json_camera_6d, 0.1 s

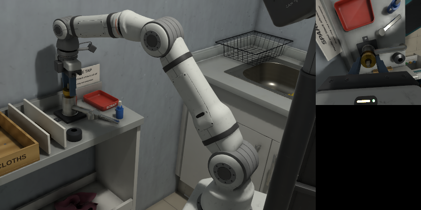R -311 -54 1373, -7 88 47, 59 42 -70, 43. Camera 724, 7 -88 -47
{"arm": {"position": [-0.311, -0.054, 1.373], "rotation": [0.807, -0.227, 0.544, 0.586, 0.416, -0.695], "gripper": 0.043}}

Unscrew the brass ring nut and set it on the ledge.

{"arm": {"position": [-0.312, -0.057, 1.370], "rotation": [0.431, -0.393, 0.812, 0.900, 0.257, -0.353], "gripper": 0.034}}
